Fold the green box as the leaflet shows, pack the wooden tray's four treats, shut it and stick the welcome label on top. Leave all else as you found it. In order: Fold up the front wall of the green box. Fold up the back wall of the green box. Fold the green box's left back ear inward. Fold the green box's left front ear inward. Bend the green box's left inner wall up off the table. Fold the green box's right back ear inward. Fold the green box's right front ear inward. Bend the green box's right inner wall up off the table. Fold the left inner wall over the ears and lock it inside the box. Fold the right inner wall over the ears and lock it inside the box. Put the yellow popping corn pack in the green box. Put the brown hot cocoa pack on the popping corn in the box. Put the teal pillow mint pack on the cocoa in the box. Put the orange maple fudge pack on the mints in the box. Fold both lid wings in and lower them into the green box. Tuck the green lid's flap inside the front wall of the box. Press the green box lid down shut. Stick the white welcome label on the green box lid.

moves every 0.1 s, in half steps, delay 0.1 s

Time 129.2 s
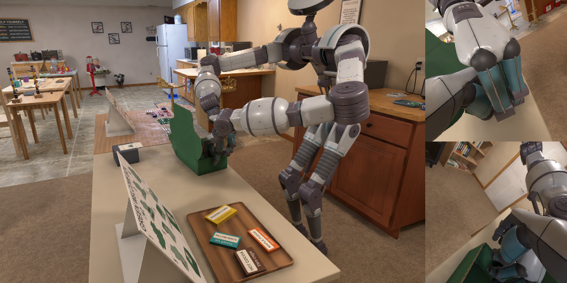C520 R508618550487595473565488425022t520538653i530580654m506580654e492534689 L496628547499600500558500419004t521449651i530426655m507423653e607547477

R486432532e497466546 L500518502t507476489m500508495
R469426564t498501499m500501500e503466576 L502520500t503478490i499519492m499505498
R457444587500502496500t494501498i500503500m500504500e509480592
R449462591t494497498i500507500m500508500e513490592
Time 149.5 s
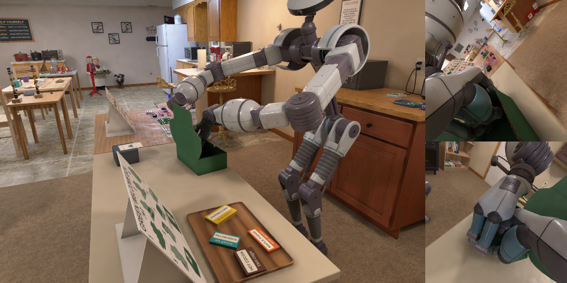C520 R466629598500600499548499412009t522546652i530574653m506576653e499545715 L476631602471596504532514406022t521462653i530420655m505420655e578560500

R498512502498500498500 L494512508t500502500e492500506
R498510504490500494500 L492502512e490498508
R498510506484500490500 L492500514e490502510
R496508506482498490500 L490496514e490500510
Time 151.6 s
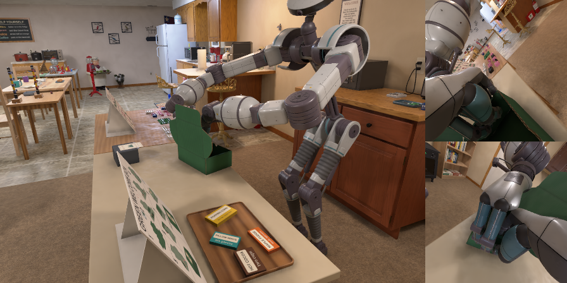C520 R466629598504600492549491414004t521550650i531573654m506577654e500547716 L476623604471596504532514406021t521462652i530420655m505420655e577556498

hold
R498504502502500500500 Lt500501501
hold
hold
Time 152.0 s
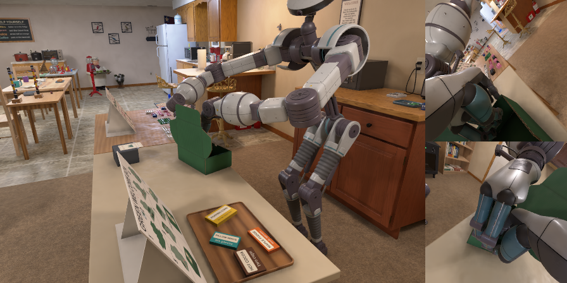C520 R466629598503600495549494413004t521550650i531572654m506576654e500547715 L477621604471596504532514406024t521464653i530420655m505420655e577555498

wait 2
L500498500
hold
Rt507525489m500492497
hold
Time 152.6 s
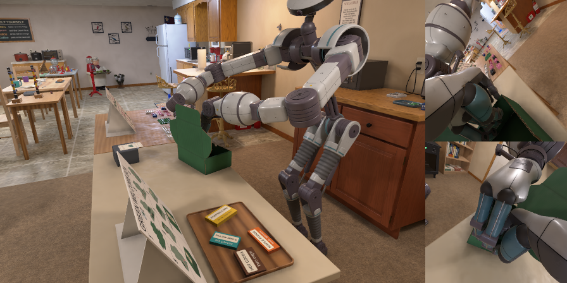C520 R466629598503600495549494413004t522550651i531572654m506576654e500547715 L477620604471596504532514406024t521464654i530420655m505420655e577555498

hold
R500506502 L498474508500484500500
R500508502 L494450514500472500500
R498508502 L490448522500476502500e488486504
R498510502 L488472520500490500500
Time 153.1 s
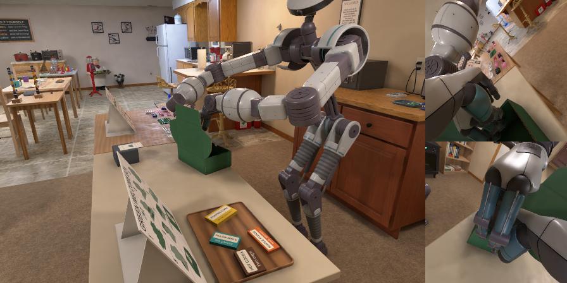C520 R466629598503600495549494413004t522550651i531572654m506576654e500547715 L476613606471596500544514411024t521464654i530420655m506420655e576553498

L488488514
hold
hold
Lm500498500
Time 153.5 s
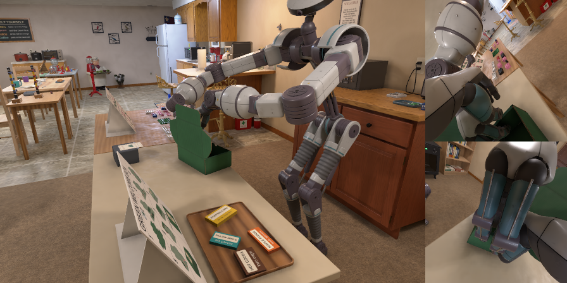C520 R466629598503600495549494413004t522550651i531572654m506576654e500547715 L475612608471596500545514412023t521464654i530420655m506421654e574553499

hold
L496502502
L494504506
L492508508m500498500
L494514504
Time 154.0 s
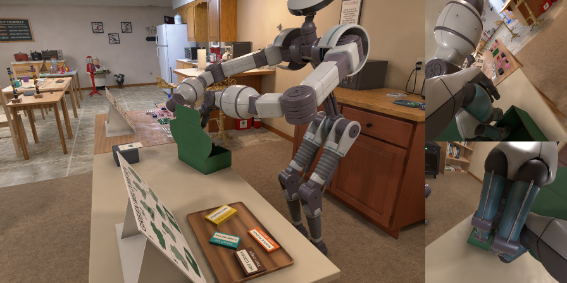C520 R466629598503600495549494413004t522550651i531572654m506576654e500547715 L474612609471596500545514412024t521464654i530420655m506420654e574553500

L498518500
L500518498
L500518500m500501500
L498518500
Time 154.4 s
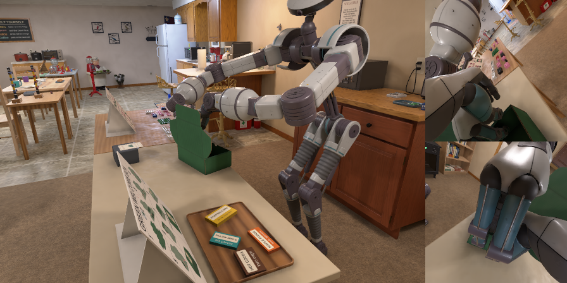C520 R466629598503600495549494413004t522550651i531572654m506576654e500547715 L474615609471596500545514412024t521464654i530420655m506419654e574555501

L498514500
hold
hold
L498516500t501499499
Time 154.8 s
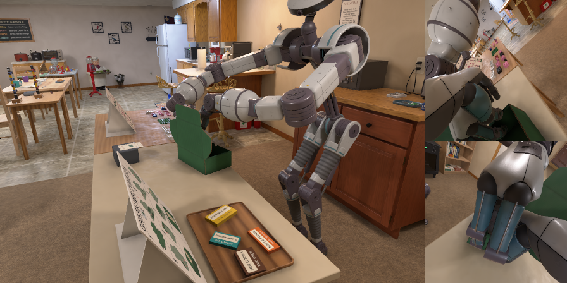C520 R466629598503600495549494413004t522550651i531572654m506576654e500547715 L474616609471596500545513412024t520465654i530420655m506419654e574555501

L498522498
L498522498t502499500
hold
Lt503500501
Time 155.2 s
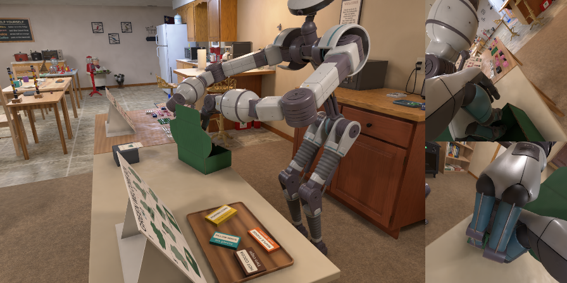C520 R466629598503600495549494413004t522550651i531573654m505576654e500547715 L474617609471596499545513412023t519464652i530420655m506419654e574556501

Lt504501501
Rt508524489i498487495
L496520500t505501501
L498528498
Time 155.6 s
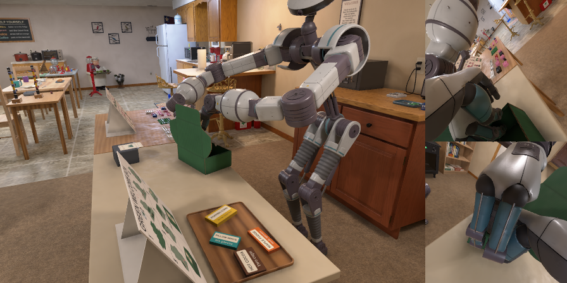C520 R466629599503600495549494413004t521550650i529573654m505577654e500547715 L474617609471596499545513412023t520464653i530420655m506419654e574556501

L498538498t505501501
L498538498
Lt506503502
Lt508505502
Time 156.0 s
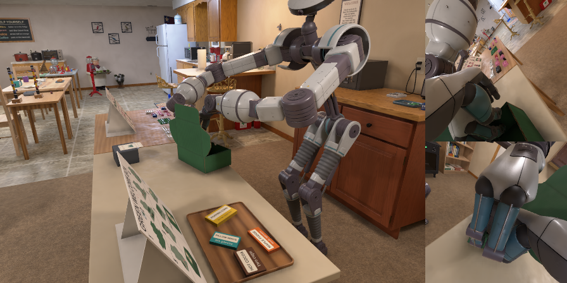C520 R466629599502600495549495413004t521550650i529573654m505576654e500547715 L474618609470595498545513412021t518461652i530420655m506420654e574556501

hold
Lt509506502
L496522500t510506502
L496498502504502498500t510507502
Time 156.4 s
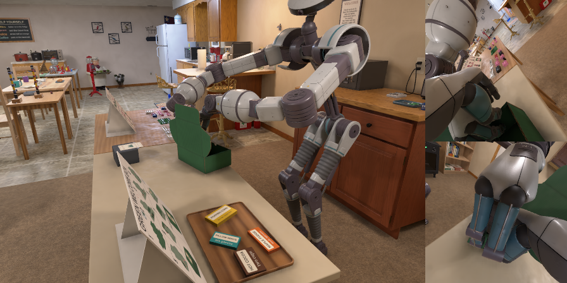C520 R466629599502600495549494413004t521550650i529573654m505577654e500547715 L474617609470595498545512412022t519462652i530420655m506420654e574556501

L496474504t510506502
R498508500 L498450506504502500500e494472492
Rm501491496 L514438488t500504500i500496500m500496500e508464474
L543442457t494505499i500492500m500493500e539464451
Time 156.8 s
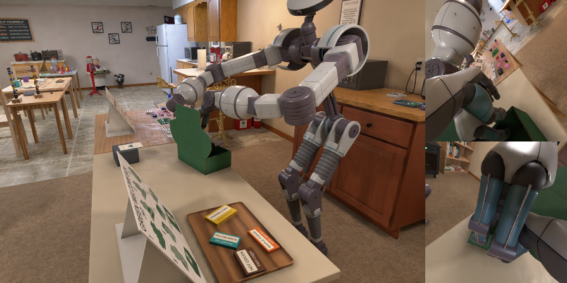C520 R466629599503600495549494413004t522550650i529573654m506577654e500547715 L475609609471596500544513411030t528469654i530419655m506418655e574552499

R500506500 L561454425t493507499i500490500m500489500e569468433
R500502500 L567460411502500498500t495508499i500489500m500488500e583466429
R498500496500504500500 L563474405502498496500t498510500i500489500m500489500e587468433
R492500490500510500500 L553488399502496494500t499511500i500489500m500491500e587472439
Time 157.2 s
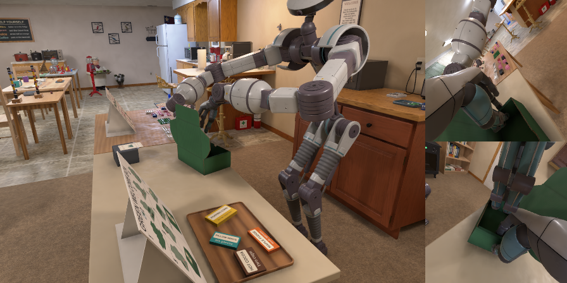C520 R466629598503600495549495413004t522550650i529573654m506577654e500547715 L487601592471596500545514412053t522478653i530406655m506404655e589545485

R488500486500514500500 L543498393502494492500t500511500i500489500m500491500e587476447
R486500484500514500500 L539504389502492492500t500509500i500491500m500492500e585478455
R486500482500514500500 L537508386502492492500e583478459
R488502482500514502500 L537512386500492492500e580480465
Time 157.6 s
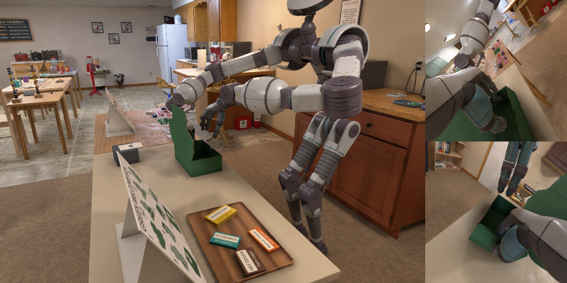C520 R463629595503600495540495409004t523551650i529574654m506575653e499546714 L495601571475597501550513414076t521490653i530394655m506394654e606541475

R490504486500512502500t503512496i500492498m500496499 L535512388500492492500e576482469
Rt501500500i500501500m500499500 L533508388502490492500e574482475
R500506500t500499500m500501500 L535512390502490490500e572484477
L535508388500492492500e570484481
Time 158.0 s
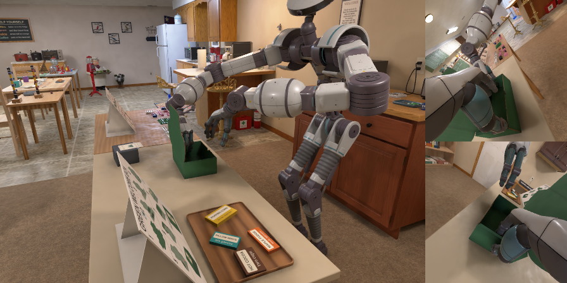C520 R461629593502600495535495407007t523549651i529576654m506576654e499546713 L502602548480598500556512418077t521491653i530393655m506393654e622537469

Rt500500499i500501500m500501500 L535512388500492492500e564486485
Rt500499500m500502500 L531510388502492492500e558488489
Rt500495500i500505500m500505500 L527510386502492492500e552486491
Rt499485502i500510500m500509500 L525514386502492492500
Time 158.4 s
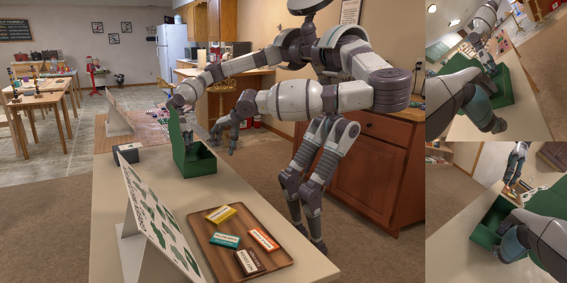C520 R462629593502600495536495407011t523547651i529578654m506579654e499546713 L509605525485599500560510421077t521491653i530393655m506393654e634534467

R500478500t499485502i500508500 L521514386500492492500
R500432500i500504500m500504501e494464512 L518512386500492492500
R498394510e492444526 L506508386500492492500
R498386526500502500500e497440540 L494506386500490492500
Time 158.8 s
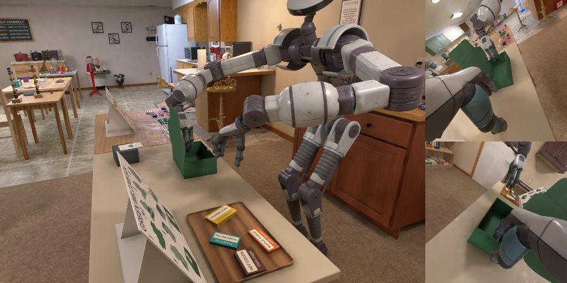C520 R461617594501600495536495407033t522532653i529586654m506586655e498540716 L512607502490599501565507424077t521491653i530393655m506393654e640533466

R495402552502506498500t500499501e505448554 L481506388500490492500
R489410570504510500500 L467498388500492494500
R487420584504510500500 L463502390500492492500
R487424588504510500500 L461506391500492492500e440506509
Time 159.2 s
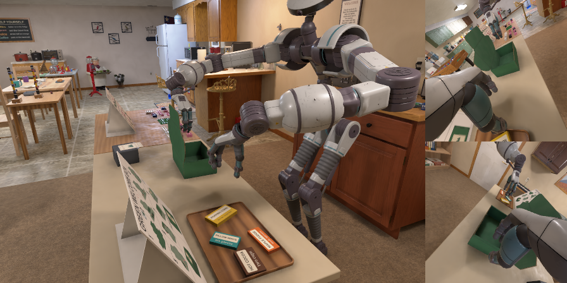C520 R460599607500600497530497405034t521531653i529586654m506586655e501530729 L506607479495600502570505428077t521491653i530393655m506393654e634535467

R487422588504512500500 L461516395500492494500e434508511
R489422586504512500500 L465536400498494496500e428516515
R491440568504508498500 L469558408e424528521
R496468536 L469572416
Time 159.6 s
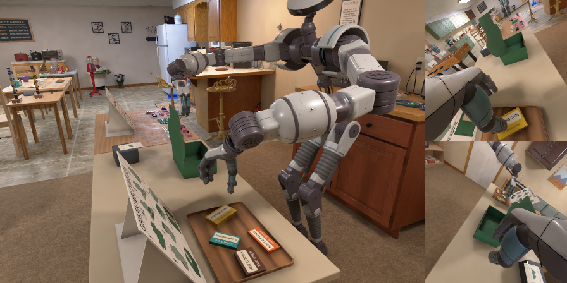C520 R458584623499600499523499403034t522531653i529586654m506586655e507522743 L499613459498600503572503431077t521491653i530393655m506393654e620538470

R498496508 L477568438
R498504498502500500500 L488542468498500498500
L496512492
hold
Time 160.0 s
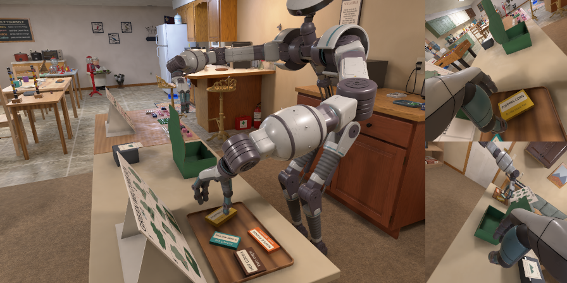C520 R457583624500600500523500403034t522531653i529586654m506586655e507522744 L496622450499600503573503431077t521491653i530393655m506393654e610543474

hold
hold
hold
L498504498
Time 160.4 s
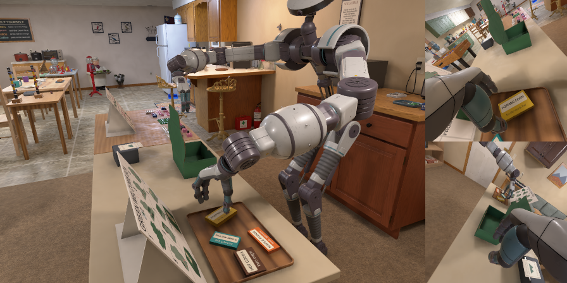C520 R458583625500600500523500403034t522531653i529586654m506586655e507522744 L496622451499600502573502431077t521491653i530393655m506393654e611542474

L498504498
hold
R500500500
hold
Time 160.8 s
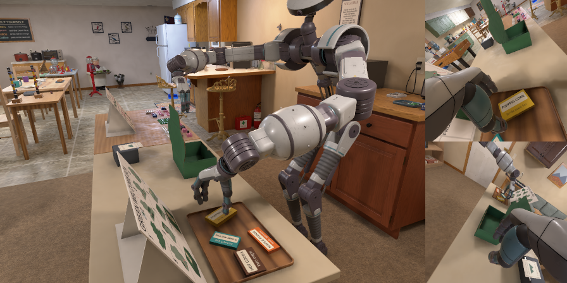C520 R458583625500600500523500403034t522531653i529586654m506586655e507522744 L496623450499600502573502431077t521491653i530393655m506393654e610543474

hold
L510514512t500499500i500501500m500501500
L522528526
L530538534
L526536532
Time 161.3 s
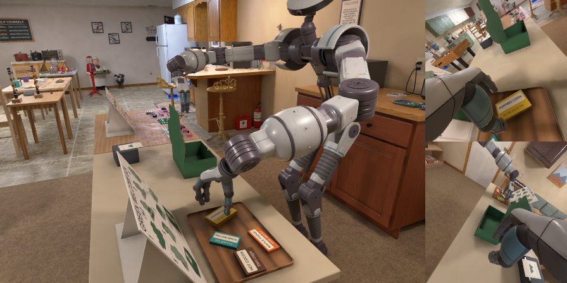C520 R458583625500600500523500403034t522531653i529586654m506586655e507522743 L499626454499600502573502431076t521490653i530394655m506394655e615544473

L516532520
L506530508e502506502
L500526500
L498526500
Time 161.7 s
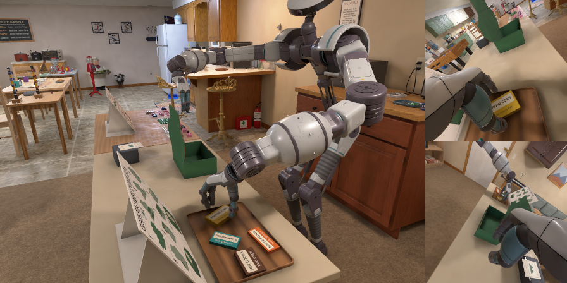C520 R458583625500600500523500403034t522531653i529586654m506586655e507522743 L502633457499600502573502431075t521490653i530394655m506394655e617546473

L500526502
L500524500
L502524500t500497500i500503500m500504500
Lt500495500i500506500m500505500
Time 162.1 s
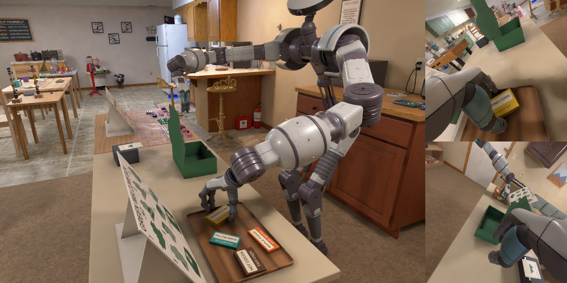C520 R458583625500600500523500403034t522531653i529586654m506586655e507522743 L501635457497600503573504431075t521490653i530395654m506394655e616548474

Lm500505500
Lt500496500i500506501m500505500
Lt500496500i500506501m500505500
Lm500505500
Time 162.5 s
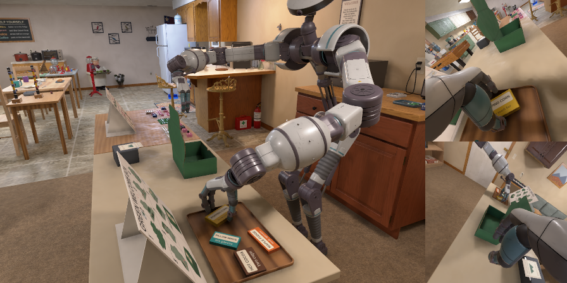C520 R458583625500600500523500403034t522531653i529586654m506586655e507522743 L501635458496600504573505431065t521485653i530397654m506401655e616548474

Lt500496500m500505500
Lt500496500m500505500
Lt500501500m500505500
Lm500501500
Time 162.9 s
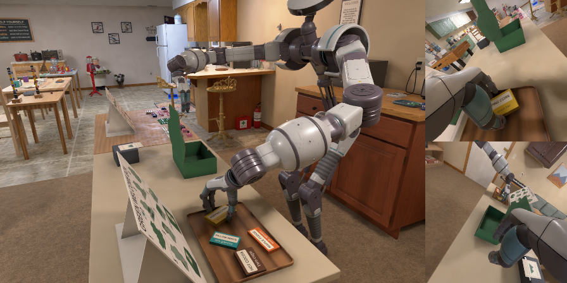C520 R458583625500600500523500403034t522531653i529586654m506586655e507522743 L501635458496600504573506431060t521482653i530397655m506406655e616549474

Li500501500
Lt500496500i500502500m500501500
Lt501493499i500504500m500503499
hold
Lt500494499i500505500
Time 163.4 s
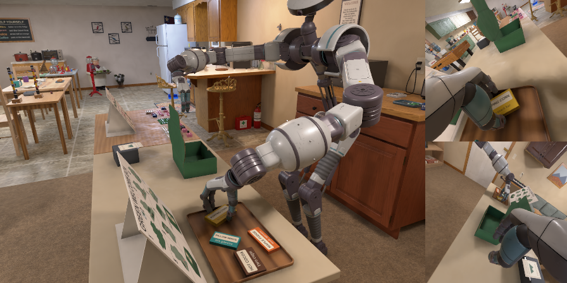C520 R458583625500600500523500403034t522531653i529586654m506586655e507522743 L501635458496600504573506431059t521481653i530397654m506407655e617549474

hold
hold
L504512496t500498500i500503500m500502500
L504504496t501500500i500500501m500501500
L502502498t500501500i500499500m500499500
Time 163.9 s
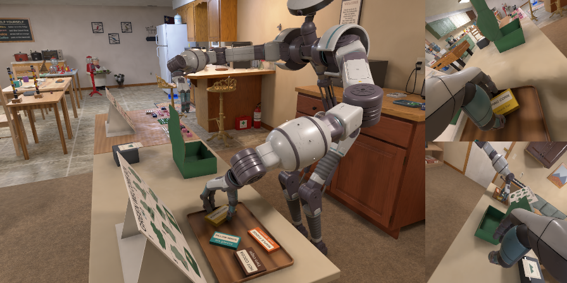C520 R458583625500600500523500403034t522531653i529586654m506586655e507522744 L501635457497600504573505431060t522481653i530395654m506406655e617548474

L500502498t500501500
L492504492t500501500m500499500
L484504486t500502500i500499500m500498500
L486508490t500504500i500497500m500497500
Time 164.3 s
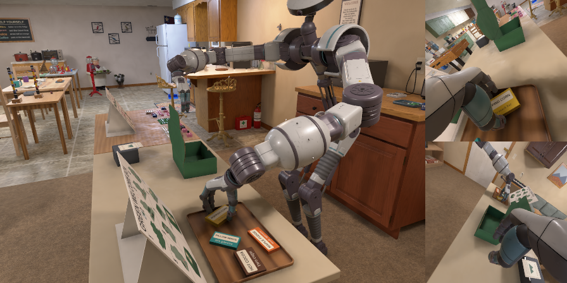C520 R458583625500600500523500403034t522531653i529586654m506586655e507522743 L500635456498600502573503431062t522483653i530395654m506405655e614548475

L492510496i500498500
L500512500t500502500i500499500
L500512500
hold
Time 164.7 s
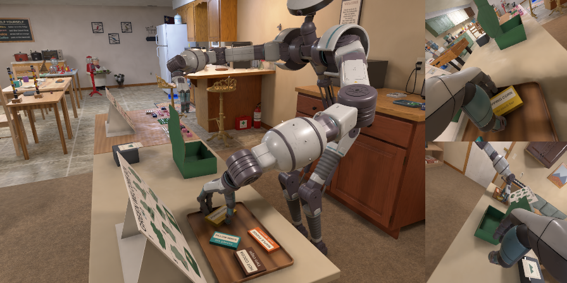C520 R458583625500600500523500403034t522531653i529586654m506586655e507522743 L499636455498600502573503431066t522485653i530394654m506403655e613549476

hold
Lt500496501i500504501m500504500
Lt500494501i500506501m500506500
hold
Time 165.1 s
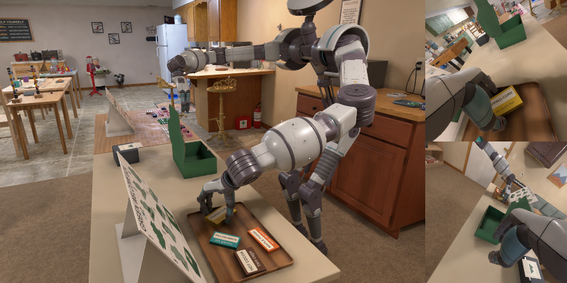C520 R458583625500600500523500403034t522531653i529586654m506586655e507522743 L499636455499600501573502431062t522485654i530398655m506406655e612549476

Lt500495500i500504500m500506500
L500512502t500500499i500505500m500501500
Li500505500
Li500506500
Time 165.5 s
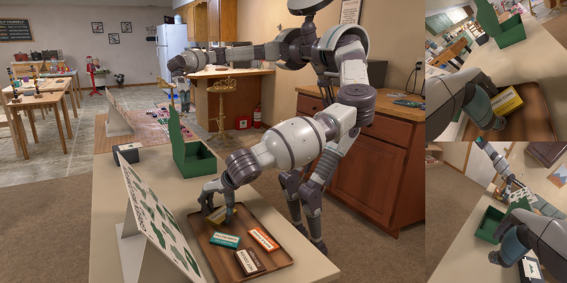C520 R458583625500600500523500403034t522531653i529586654m506586655e507522743 L499636455499600501573501431059t521486653i529404655m506409655e612549476

Li500506499
Li500506500
Li500506500
Li500505500
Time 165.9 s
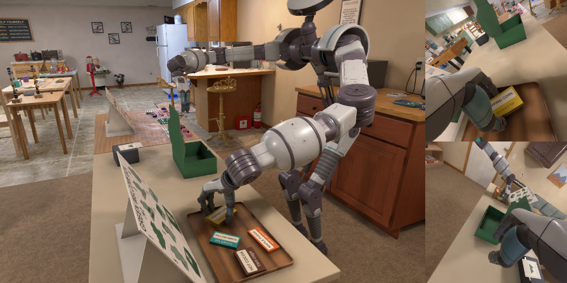C520 R458583625500600500523500403034t522531653i529586654m506586655e507522743 L499636455499600501573502431057t521486653i529409655m506408655e612549476

L502510498t500495500i500502499m500502499
Lt501492500i500503499m500503499
Lt501491500
Li500504500
Lm500502500
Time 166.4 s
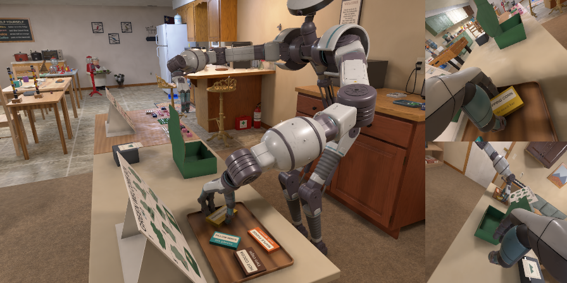C520 R458583625500600500523500403034t522531653i529586654m506586655e507522743 L499636455499600501573501431054t521485653i529410655m506410654e612549476

Lt500492500
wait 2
L500500500
L500486502
L496448512e520472484
L494410524e528454476
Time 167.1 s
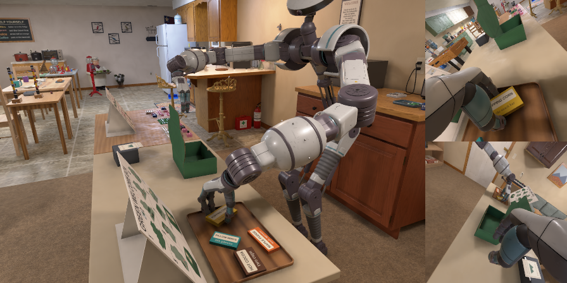C520 R458583624500600500523500403034t522531653i529586654m506586655e507522744 L499633456499600502573502431054t521484653i529410655m506410655e614547474

L493392538500498502500e534448474
R502500502 L495400550500496500500e534452478
L495422570502486500500
L495446588502478500500
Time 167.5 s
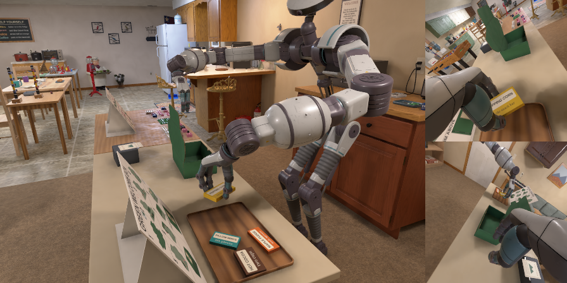C520 R458583625500600500523500403034t522531653i529586654m506586655e507522744 L498613466498600501575502434054t521484653i529410655m506410655e622537469

L497470604502472500500
L497480608502468502500
L499490612502466502500e528474490
L499490612502466502500
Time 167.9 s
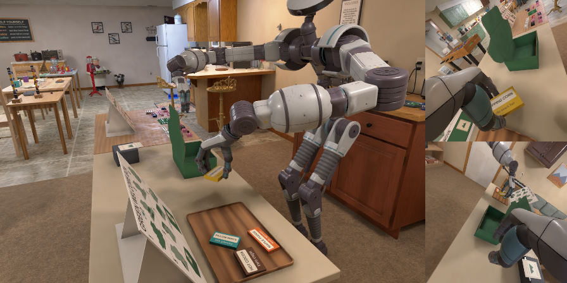C520 R458583625500600500523500403034t522531653i529586654m506586655e507522744 L498608487498600500588502452054t521484653i529410655m506410655e630532467

L498488614502468500500
L498490614502468500500
L497490612502466500500
L493490612502466502500
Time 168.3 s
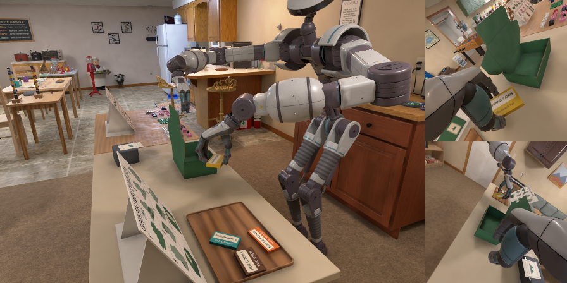C520 R458583625500600500523500403034t522531653i529586654m506586655e507522743 L498606510498600500596502474054t521484653i529410655m506410655e629530467

L483492612502466502500
L471492610500466500500e432524519
L459496605500466500500e414526527
L449496601500466500500e402528535
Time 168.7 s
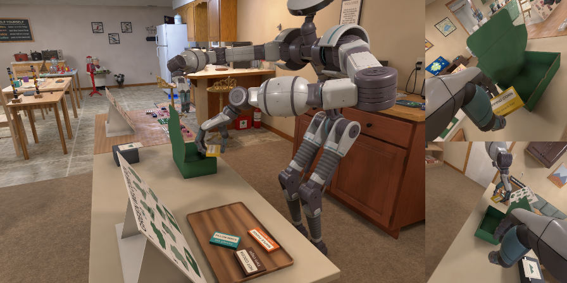C520 R458583625500600500523500403034t522531653i529586654m506586655e507522743 L493604532498600500600502497054t521484653i529410655m506410655e617535470

L445500599500466500500e393534543
L443496599500466500500e389534551
L443496599500466500500e387532561
L445502593500468500500e391530567
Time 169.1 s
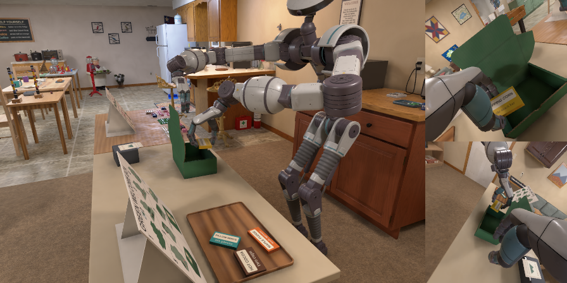C520 R458583625500600500523500403034t522531653i529586654m506586655e507522743 L482604552498600500598502521054t521484653i529410655m506410655e596541480

L447534569500476500500e413536561
L455568539498484500500e441544551
L472590514e474546536
L488594502e496544522
